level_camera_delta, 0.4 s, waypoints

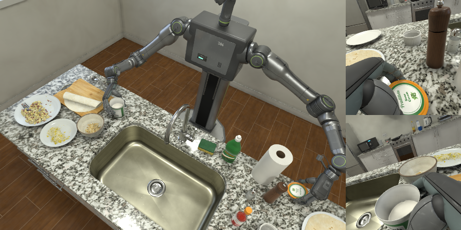R -260 1028 888, 60 58 -56, -68 0 -73, 68, tips 17 12 148, 24 97 149, 5 98 149, -15 96 145, -32 95 130. L 729 1065 413, -37 92 16, 39 -1 92, 85, tips 18 -1 150, 27 -109 149, 8 -99 149, -12 -52 66, -26 -50 60. Camera 1090, 6 77 64, 100 -7 0

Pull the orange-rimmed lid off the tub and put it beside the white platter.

R500501500500500500486t500507499i500497500m500498500r500499500l500500500 L499500500500500500486t501494500i499506501m500502500r500500500l500500500
